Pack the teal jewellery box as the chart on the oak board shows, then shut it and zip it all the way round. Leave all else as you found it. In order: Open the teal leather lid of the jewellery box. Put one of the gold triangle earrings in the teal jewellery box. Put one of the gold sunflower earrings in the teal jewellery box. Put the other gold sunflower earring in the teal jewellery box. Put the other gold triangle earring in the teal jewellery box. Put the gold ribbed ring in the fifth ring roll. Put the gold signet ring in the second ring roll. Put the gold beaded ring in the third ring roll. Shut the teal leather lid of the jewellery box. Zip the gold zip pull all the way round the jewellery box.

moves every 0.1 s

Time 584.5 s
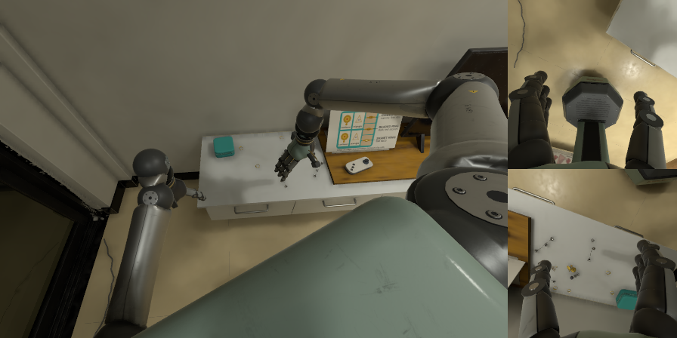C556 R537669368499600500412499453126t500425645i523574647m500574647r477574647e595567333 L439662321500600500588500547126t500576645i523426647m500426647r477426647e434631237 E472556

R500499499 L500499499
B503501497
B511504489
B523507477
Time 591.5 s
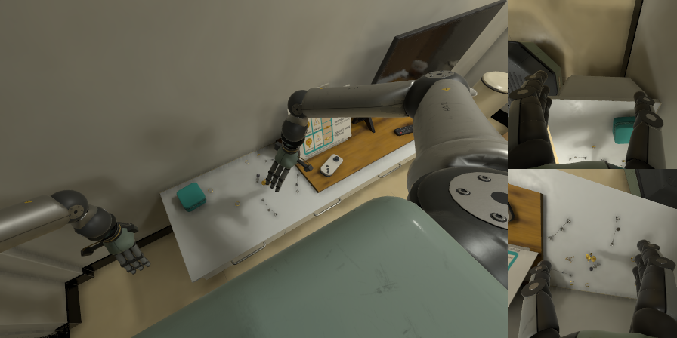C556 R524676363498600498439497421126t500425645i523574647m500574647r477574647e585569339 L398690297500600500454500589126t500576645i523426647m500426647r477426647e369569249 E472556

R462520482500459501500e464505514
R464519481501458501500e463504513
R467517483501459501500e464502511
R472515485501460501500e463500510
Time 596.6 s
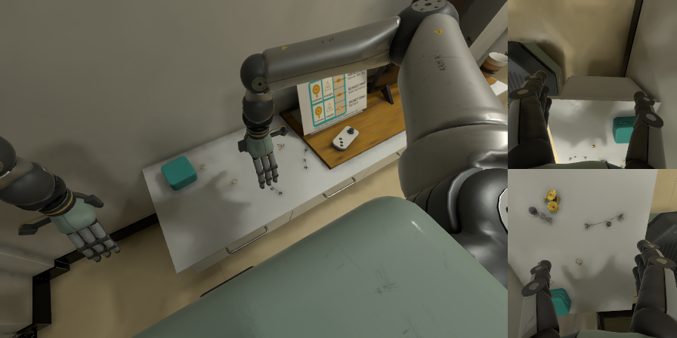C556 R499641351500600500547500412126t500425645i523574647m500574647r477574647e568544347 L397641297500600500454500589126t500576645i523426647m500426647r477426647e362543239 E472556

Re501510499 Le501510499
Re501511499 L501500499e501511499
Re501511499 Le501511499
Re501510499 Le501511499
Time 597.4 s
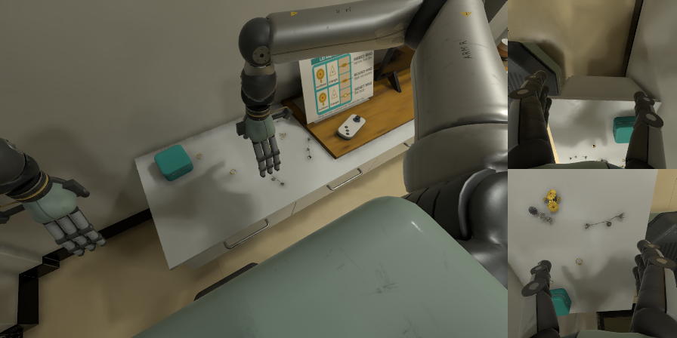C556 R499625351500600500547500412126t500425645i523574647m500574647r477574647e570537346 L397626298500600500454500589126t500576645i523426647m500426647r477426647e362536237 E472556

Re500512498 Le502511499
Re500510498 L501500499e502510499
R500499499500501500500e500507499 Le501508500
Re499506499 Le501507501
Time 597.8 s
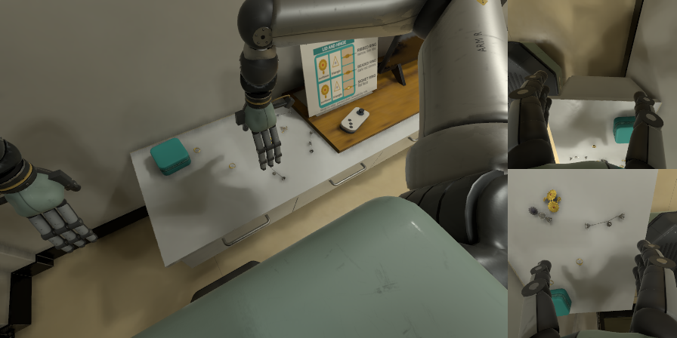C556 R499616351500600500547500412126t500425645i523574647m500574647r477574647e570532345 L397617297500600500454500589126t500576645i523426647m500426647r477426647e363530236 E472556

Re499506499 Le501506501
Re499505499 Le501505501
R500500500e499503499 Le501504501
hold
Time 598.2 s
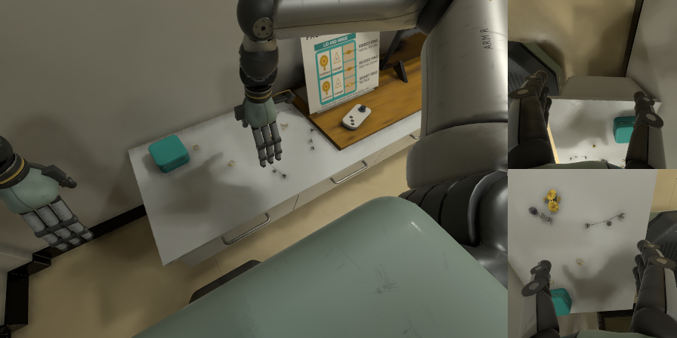C556 R499613351500600500546500411126t500425645i523574647m500574647r477574647e570530344 L397613298500600500454500589126t500576645i523426647m500426647r477426647e363529235 E472556

Re499501500 Le501502501
hold
hold
hold
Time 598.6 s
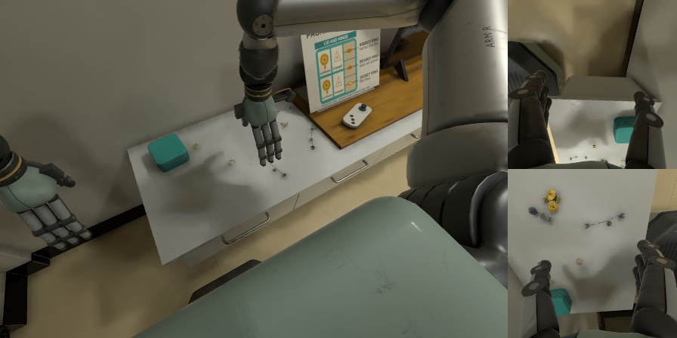C556 R499612351500600500546500411126t500425645i523574647m500574647r477574647e570529344 L397612298500600500454500589126t500576645i523426647m500426647r477426647e363528235 E472556

E507499
E529494
E560488
E586483
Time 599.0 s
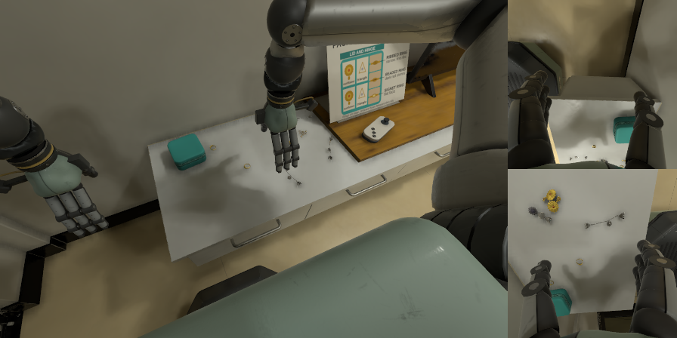C554 R511612350500600500537500407126t500425645i523574647m500574647r477574647e582529336 L405613307500600500463500593126t500576645i523426647m500426647r477426647e364529249 E478554

L500500499 E595481
E582484
E552490
hold
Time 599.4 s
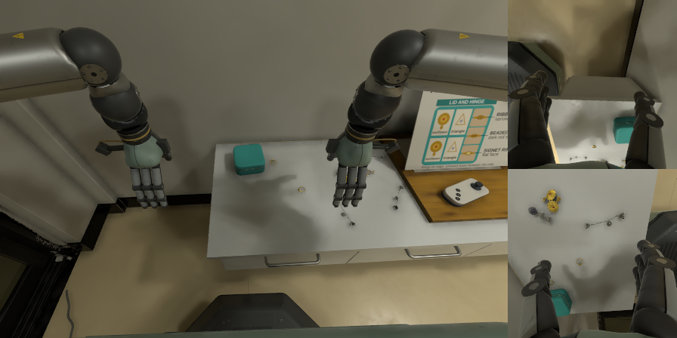C550 R554614335500600500500500400126t500425645i523574647m500574647r477574647e614531297 L439614335500600500500500600126t500576645i523426647m500426647r477426647e380530295 E499550

hold
hold
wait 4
Li500495498r500495498
Li500485492r500485492
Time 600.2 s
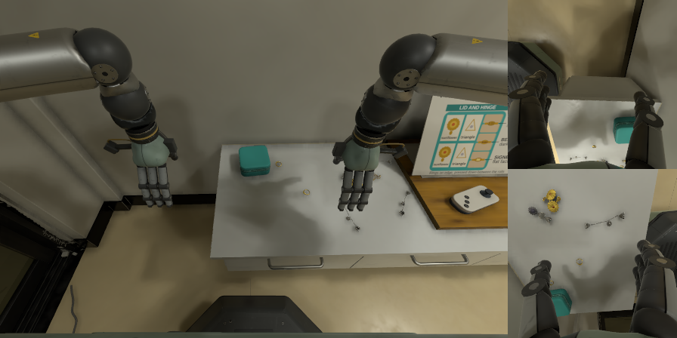C550 R556614334500600500499500400126t500425645i523574647m500574647r477574647e615531295 L441614336500600500501500600126t500576645i523424646m500426647r477424646e381530297 E500550

Li500483491r500483491
Li500477486r500477486
hold
Li500489491r500489491
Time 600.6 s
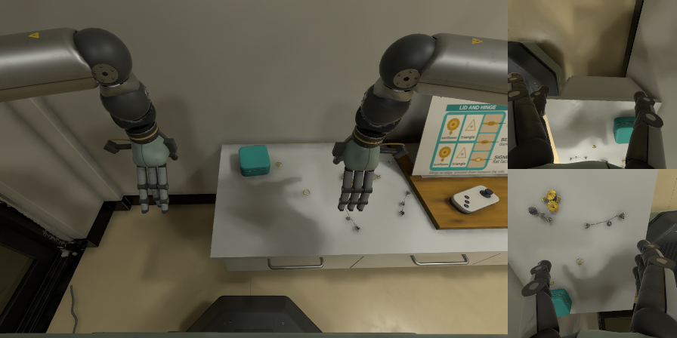C550 R556614334500600500499500400126t500425645i523574647m500574647r477574647e615531295 L441614336500600500501500600126t500576645i523400632m500426647r477400632e381530297 E500550

hold
Li500496497r500496497
hold
Ri500506498r500506498
Ri500516492r500516492 Li500499499r500499499
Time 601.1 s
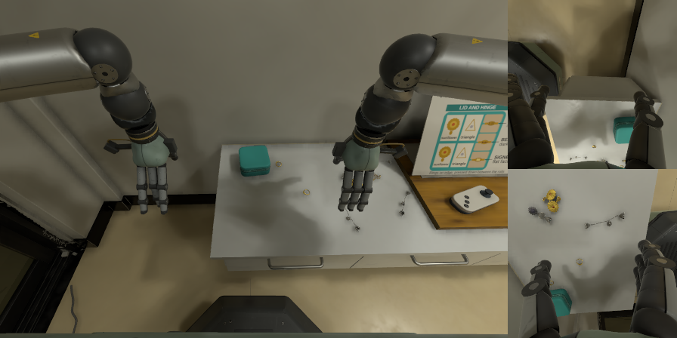C550 R556614334500600500499500400126t500425645i523577646m500574647r477577646e615531295 L441614336500600500501500600126t500576645i523397629m500426647r477397629e381530297 E500550

Ri500516491r500516491
Ri500523485r500523485
Ri500516489r500516489
Ri500512491r500512491
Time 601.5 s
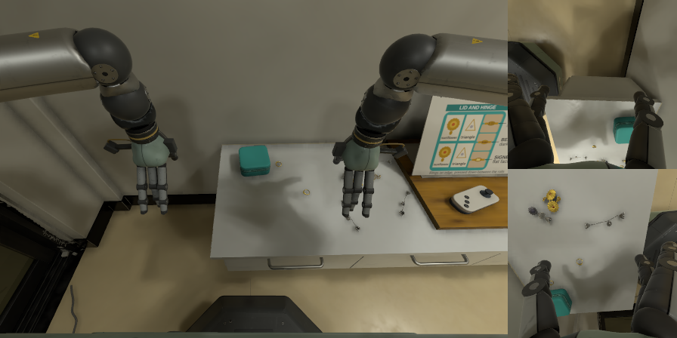C550 R556614334500600500499500400126t500424645i523598633m500574647r477598633e615531295 L441614336500600500501500600126t500576645i523398629m500426647r477398629e381530297 E500550

hold
hold
R480502505509514502500t500502500m500498500e493489502 Lt500498500m500502500
R459504511518528505500t500505500m500495500e481476507 Lt500495500m500506500
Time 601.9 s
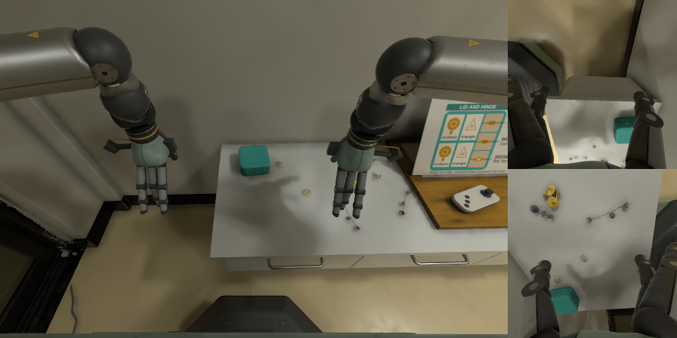C550 R550614336499600509485508402126t500425645i523603629m500572647r477603629e614528295 L440614335500600500501500600126t500574645i523398629m500427647r477398629e381530297 E500550

R451505513521533507500e474479514 Lt500491500m500509500
R452505514521534510500t500504500m500496500e471492520 Lt500490500m500510500
R452507515520533513500t500504500m500496500e469502524 Lt500490500m500510500
R452507515520532516500t500504500 Lt500491500m500511500
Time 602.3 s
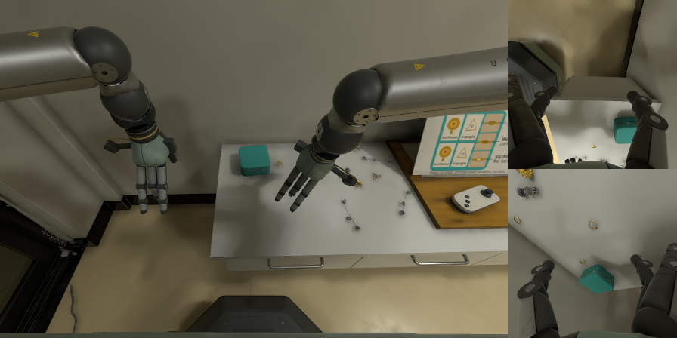C550 R529617344496592539437528427118t500431645i523603629m500566647r477603629e601523303 L441614336500600500501500600106t500563646i523398629m500440647r477398629e381530297 E500550

R452507515521531518500t500502501i500499500m500495501r500499501 Lt500493500m500511500
R452508515521529521500t500510503i500497502m500484503r500497503 Lt500494500m500511500
R452509517520527523500t500501499i500500499m500500499r500499500e444517526 Lt500494499m500511500
R454510518519525524500t500504501i500500501m500494501e434511521 Lt500493499m500511495
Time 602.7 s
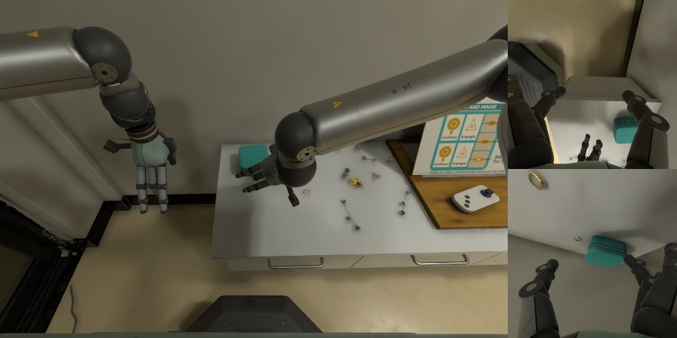C550 R509621352493575566406518469105t500436646i523601630m500559648r477600631e580529315 L441614336500600500501500600086t500556645i523398629m500453647r477398629e381530297 E500550

R463510517517521522500t500497498i500502499m500508498r500502498e442510514 Lt500492499m500511491
R474509514513514518500e461517509 Lt500492499m500511487
R487506508508508511500e481514505 Lt500491498m500510488
R496502502 Lt500491495m500510492
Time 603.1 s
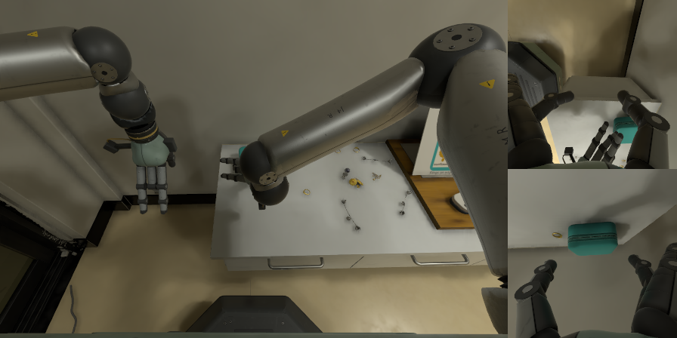C550 R500624357492562578401501489112t500434645i523603629m500564647r477600631e561534319 L441614335500600500501500600065t500549644i523398629m500466635r477398629e381530297 E500550

Lt500490492m500510496
Rr500503497 Lt500490489m500510499
Lt500490488m500510500
Lt500490491m500511500
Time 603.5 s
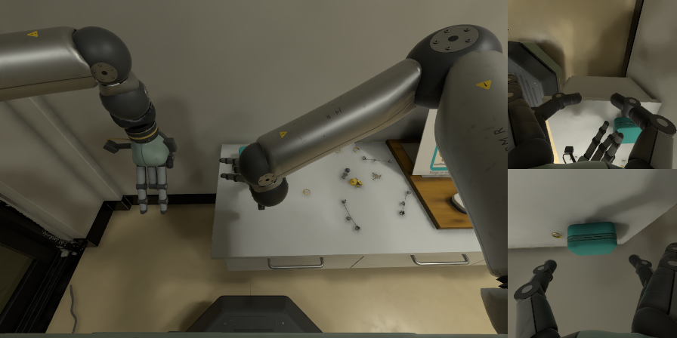C550 R499624357492561579401500489113t500434645i523603629m500565647r477601631e560534319 L441614336500600500501500600037t500534632i523398629m500479631r477398629e381530297 E500550

L501499499t500492495m500505500
L501498499t500493499m500505500
Lt500494500
Lt500493501
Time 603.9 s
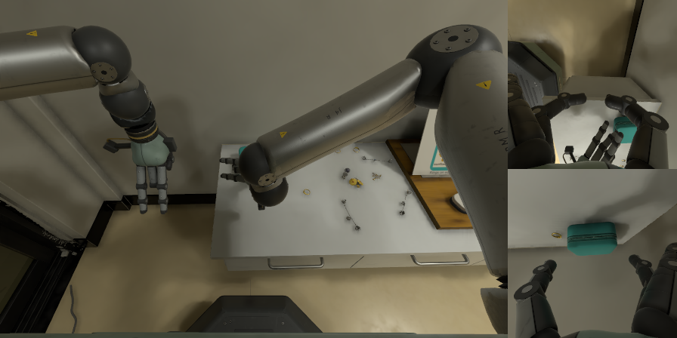C550 R499624357491561578401500489113t500433645i523603629m500565647r477601631e560534319 L441614335500600500501500600025t500527629i523398629m500484631r477398629e381530297 E500550

hold
Lt500495500
Lt500495500
Lt500495500
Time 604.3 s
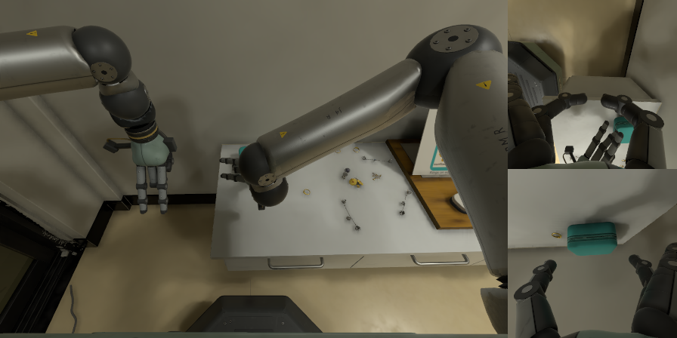C550 R499624357491561578401500489113t500433645i523603629m500565647r477601631e561534319 L441614335500600500501500600018t500521630i523398629m500485631r477398629e381530297 E500550

R500502503 Lt500500499m500500499
R499509511500499500500 Lt500498498i500501501m500504498r500501501
R499514517 Lt500498500i500500499m500500499r500500499
R499515518500499501500 Lt500498499i500501500m500502499r500501500
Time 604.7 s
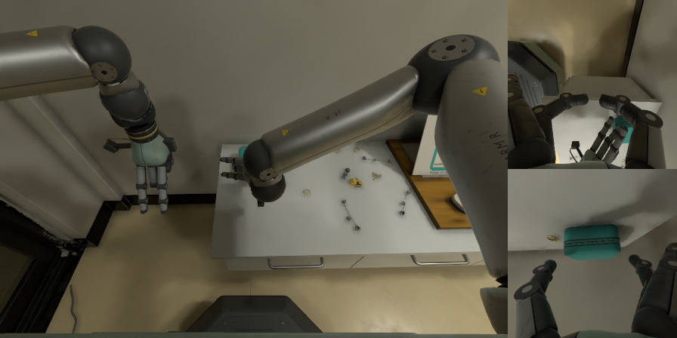C550 R499629362491562578401500488113t500433645i523603629m500565647r477600631e562537320 L441614335500600500501500600014t500518629i523399630m500487630r477399630e381530297 E500550

R499514517 Lt500498500i500499499m500498501r500499499
R499512516500499500500
R499510512 Li500499500r500499500
R499505506
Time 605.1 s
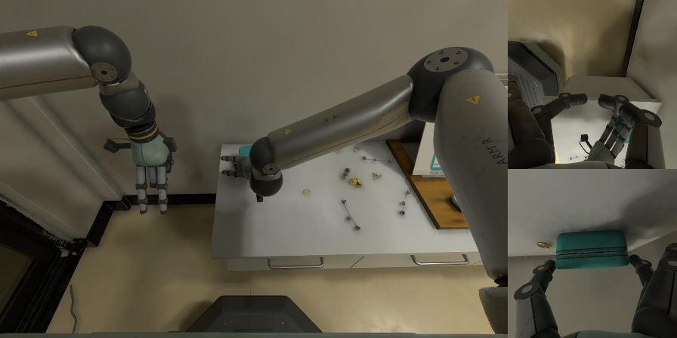C550 R498634369490562578401500487113t500433645i523603629m500565647r477600631e564540320 L441614335500600500501500600014t500517629i523397628m500485631r477397628e381530297 E500550

hold
hold
Rt500503500m500498500r500502498
Rt500507500m500495500
Rt500510500m500491500
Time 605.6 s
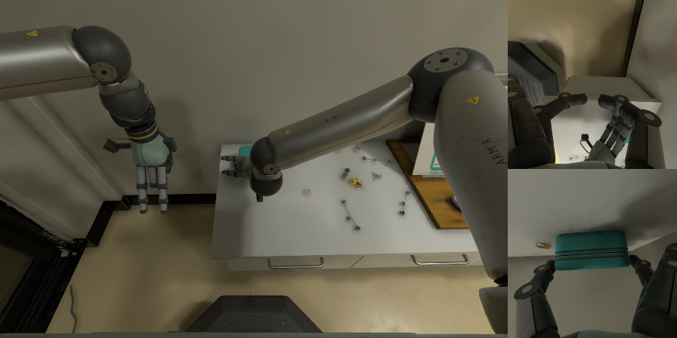C550 R498634369490562578401500487106t500437645i523603629m500561647r477600632e565541320 L441614335500600500501500600014t500517629i523397629m500485631r477397629e381530297 E500550

Rt500507500m500498500
Rt500500501i500498501m500497501r500501499
Rt500495500i500500499m500499500r500503497
Ri500501499m500496500
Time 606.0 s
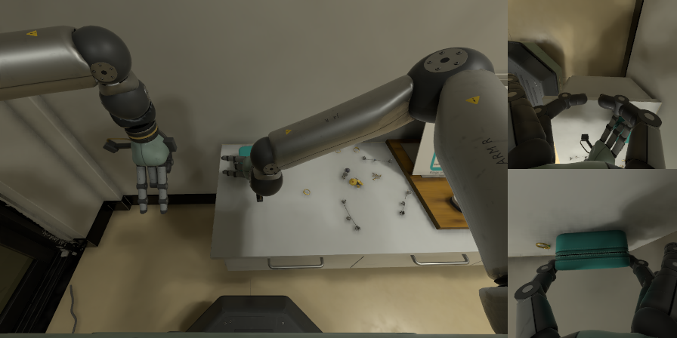C550 R498634369490562578401500487102t500438645i523601630m500558647r477599632e565541320 L441614335500600500501500600014t500517629i523397629m500485631r477397629e381530297 E500550

Rm500497499
Rt500503500i500501500m500499500
Rt500505500i500496503m500498500r500501499
Rt500506500i500495504m500497500r500500499
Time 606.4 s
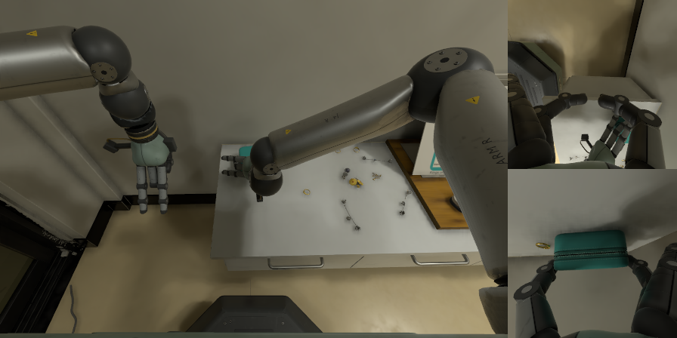C550 R498634369490562578401500487099t500440645i523601631m500556647r477599633e565541320 L441614335500600500501500600014t500517629i523397629m500485631r477397629e381530297 E500550

Rr500499500
Rt500504500i500499500
Rm500496500r500501499
Rm500496501
Ri500504497
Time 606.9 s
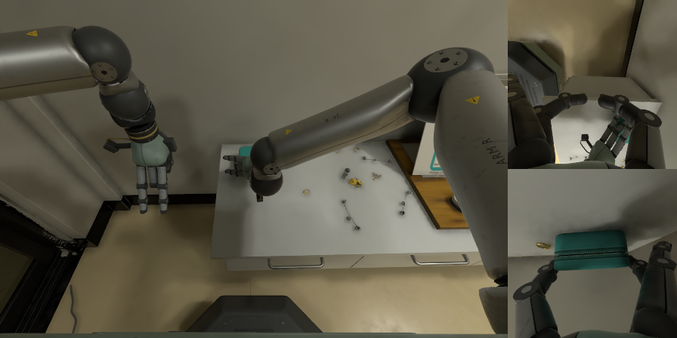C550 R498634369490562578401500487097t500441645i523593637m500556646r477594637e565541320 L441614335500600500501500600014t500517629i523397629m500485631r477397629e381530297 E500550

hold
hold
R500486501504500501500e499493499
R500474504508500501500e499488498
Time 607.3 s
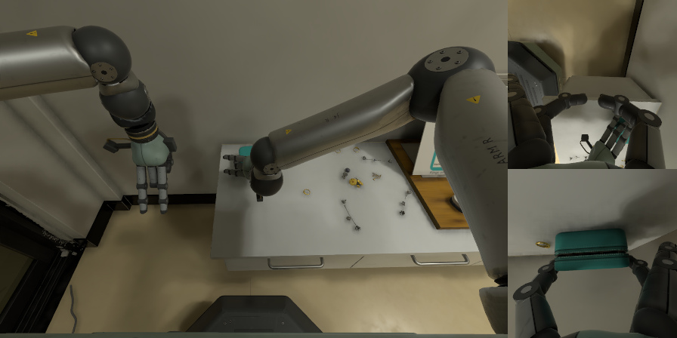C550 R498632369490560579401500487097t500442645i523597634m500556647r477594637e564539320 L441614335500600500501500600014t500517629i523397629m500485631r477397629e381530297 E500550

R499471510510500501500e499489498
R498475516509500501500e500490498
R498481519499500500500e503486497
R498486520488500499500e506483496
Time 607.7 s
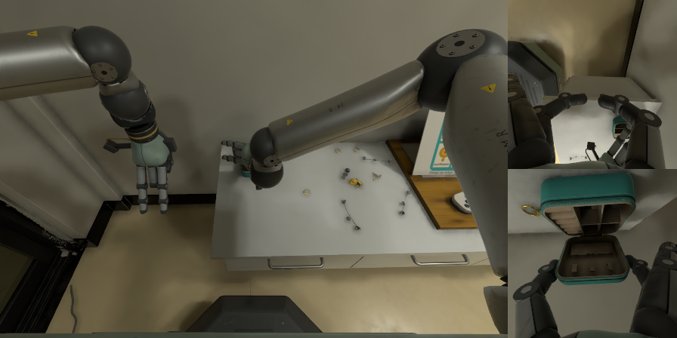C550 R497622374489552585401500487097t500442645i523597634m500556647r477594637e565534319 L441614335500600500501500600014t500517629i523397629m500485631r477397629e381530297 E500550

R498490520480500498500
R498493518476500497500
R498496517475500497500
R498498517475500497500
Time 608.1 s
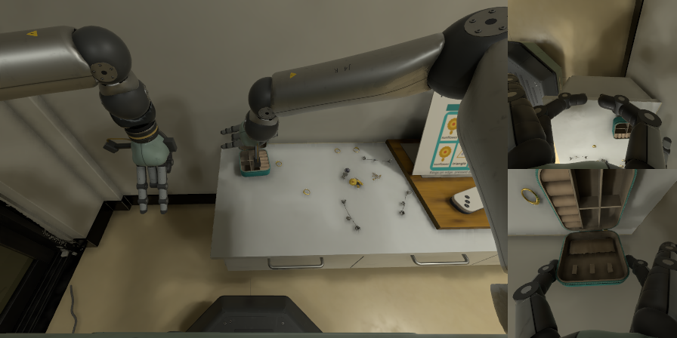C550 R496619384492578562401500487097t500442645i523597634m500556647r477594637e565529318 L441614335500600500501500600014t500517629i523397629m500485631r477397629e381530297 E500550

R498501517474500497500
R498503516475500497500t500502500m500497500r500503498e460508503
R498503512479500498500t500501500m500499500r500501499e454506501
R499502509484500498500t500499500m500501500r500501500
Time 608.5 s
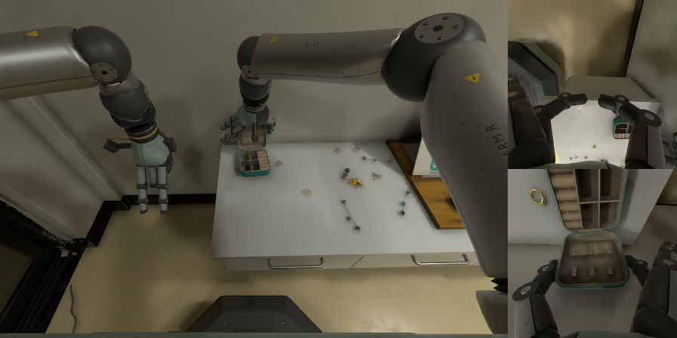C550 R495620390496595531401500487098t500441645i523597634m500556647r477594636e551531318 L441614335500600500501500600014t500517629i523397629m500485631r477397629e381530297 E500550

R500503509486501498500
R499501507489501499500t500499500m500501500
R498498503495500500500t500499500m500501500r500500501
R500497500499500500500t500497500m500503500r500501500
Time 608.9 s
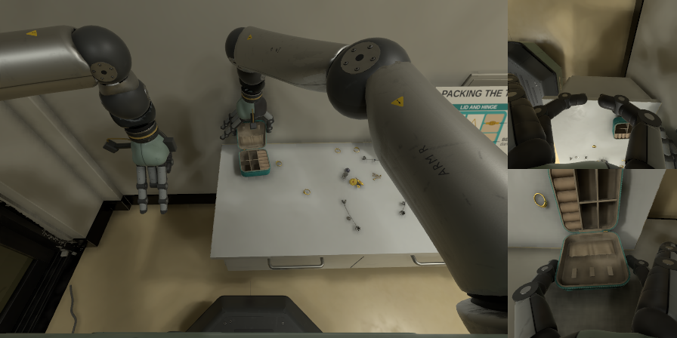C550 R495621392498599516401500487100t500440645i523597634m500557647r477594637e535537317 L441614335500600500501500600014t500517629i523397629m500485631r477397629e381530297 E500550

Rt500494500i500502499m500506500r500503498
Ri500503497r500505496
Ri500504496r500507494
Ri500504496
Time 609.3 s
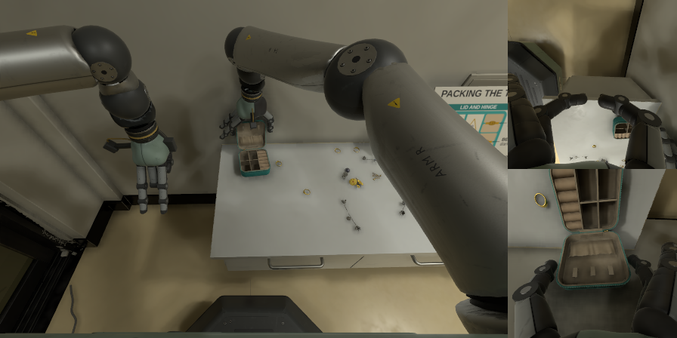C550 R495621393498599515401500487111t500435645i523599632m500563647r477598633e534537317 L441613335500600500501500600014t500517629i523397629m500485631r477397629e381530297 E500550

R502500499m500501500r500504496
Rr500504496
Ri500501499
R501499498r500503498
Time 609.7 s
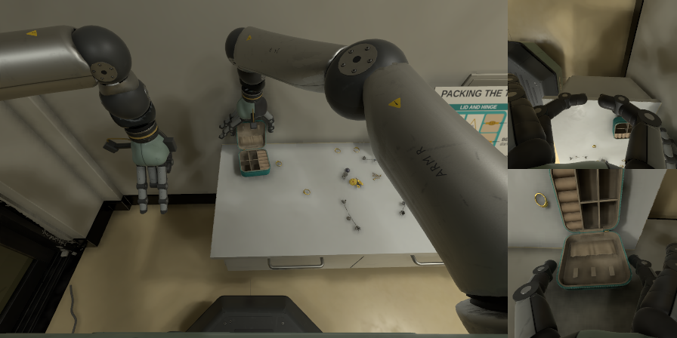C550 R495621393498599515401500487112t500434645i523602629m500564647r477599633e534537317 L441613335500600500501500600014t500517629i523397629m500485631r477397629e381530297 E500550

hold
R501498499r500504496
R501487497
R502473495t500502501r500502498
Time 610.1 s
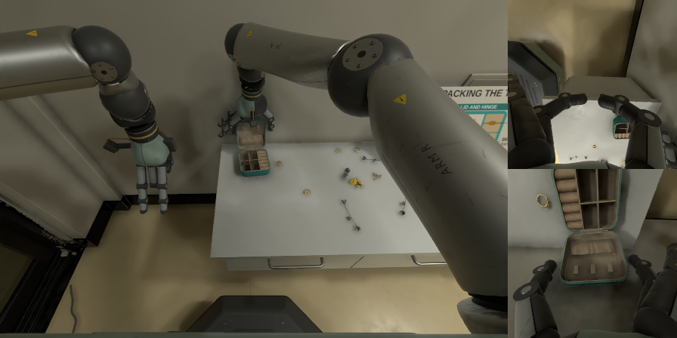C550 R495617392498599516401500487112t500434645i523602629m500564647r477602630e535536317 L441614335500600500501500600014t500517629i523397629m500485631r477397629e381530297 E500550

R513462491499505501500t500505501m500496500
R526459488498512502500t500509501m500493500
R540466485498515502500t500511500m500490500e542470498
R549479482497515502500t500509500m500489500e551474496
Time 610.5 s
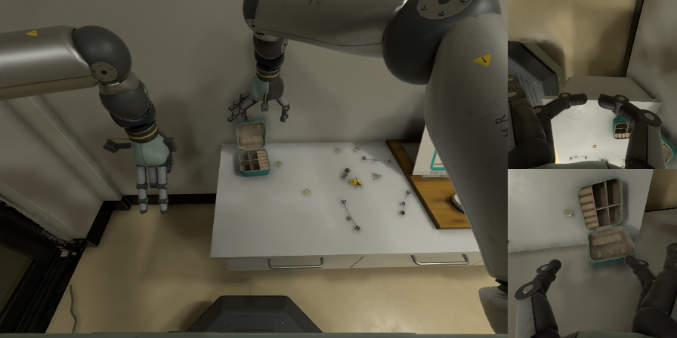C550 R508602387498599514400498504096t500442645i523602629m500556647r477603629e548523316 L441613335500600500501500600014t500517629i523397629m500485631r477397629e381530297 E500550

R554489480497516502500t500507500m500489500e553478493
R556495480497516502500t500505500m500489499e553485491
R557500480497516501500t500506500m500489494
R557504480497516501500t500507500m500488490
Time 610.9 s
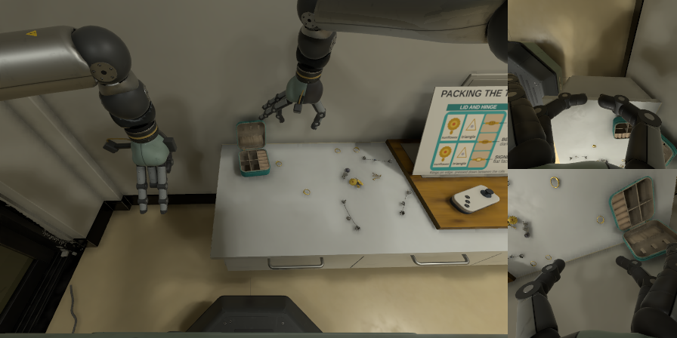C550 R532601378499599511404496528076t500448645i523602629m500542644r477603629e573516312 L441613335500600500501500600014t500517629i523397629m500485631r477397629e381530297 E500550

R556507480497516501500t500508498m500489486
R555509481497515501500t500509495m500490489
R555511481497515501500t500509492m500490493e541507485
R554514481497516501500t500508490m500490498e538507483
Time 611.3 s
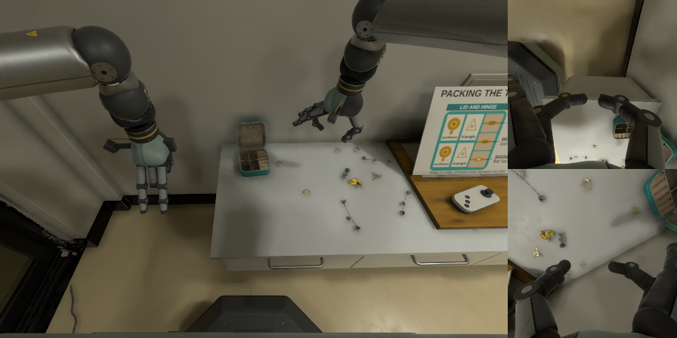C550 R556606370499600507414496550052t500459640i523602629m500529631r477603629e594519305 L441614335500600500501500600014t500517629i523397629m500485631r477397629e381530297 E500550

R553516481497516501500t500509487m500490499
R552518482498515500500t500510490m500490500
R551521482498515500500t500509494m500495500
R550524482497516500500t500507498m500495500
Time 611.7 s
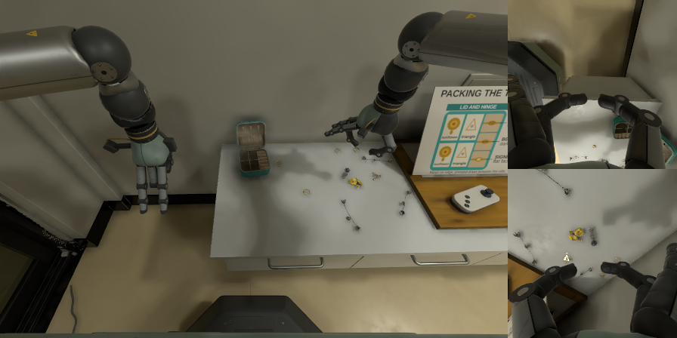C550 R578615363499600504428497569031t500470628i523602629m500519631r477603629e610524297 L441613335500600500501500600014t500517629i523397629m500485631r477397629e381530297 E500550

R547529484497516500500t500506500m500496500
R544534485498516500500t500506501e519518488
R532535488498513499500t500506501e513518493
R519532493499510499500t500505500e507520499
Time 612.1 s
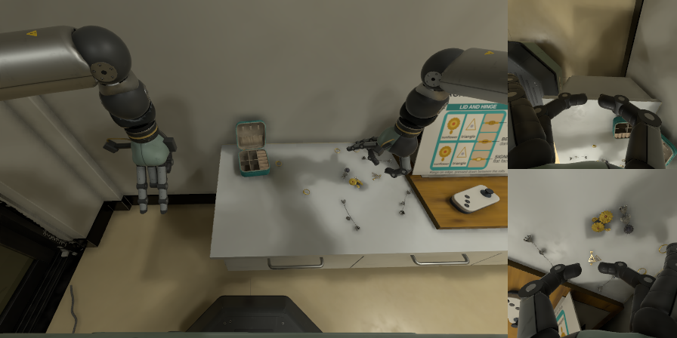C550 R594629357500600500444500583022t500476629i523602629m500516631r477603629e619533291 L441613335500600500501500600014t500517629i523397629m500485631r477397629e381530297 E500550

R509521496500506499500t500505500
R503507498500503500500t500505500
Rt500505500
Rt500501499i500500501m500498499r500499501
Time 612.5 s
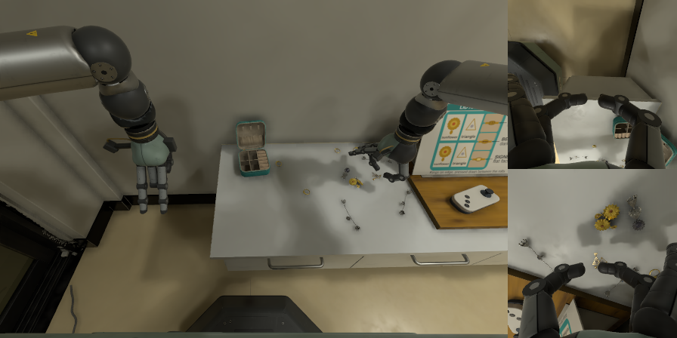C550 R596633357500600500448500585016t500481630i523602629m500515631r477603629e620536291 L441613335500600500501500600014t500517629i523397629m500485631r477397629e381530297 E500550

Rt500501499i500498502m500497499r500496504
Rt500502500i500501500m500500499r500500501
R499499500t500502500m500501500
R498498501i500501499
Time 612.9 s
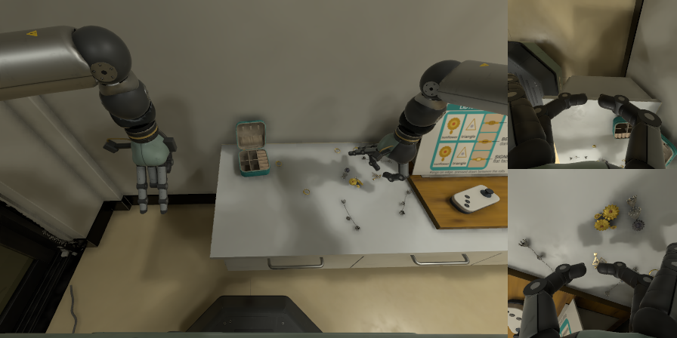C550 R596633357500600500448500585014t500483629i523603629m500514630r477601630e620536291 L441613335500600500501500600014t500517629i523397629m500485631r477397629e381530297 E500550

Rr500501499
Rr500502498
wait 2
R501510503500498500500
R502521506500496500500
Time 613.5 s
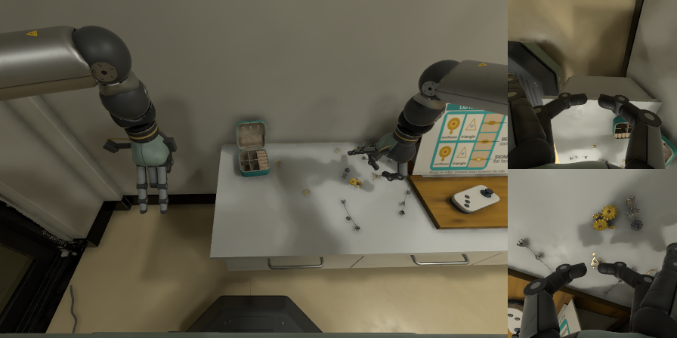C550 R596634358499600500447500585014t500483629i523602629m500515630r477601631e619537292 L441613335500600500501500600014t500517629i523397629m500485631r477397629e381530297 E500550

R502524504
R501520501
R500515499
R499511499
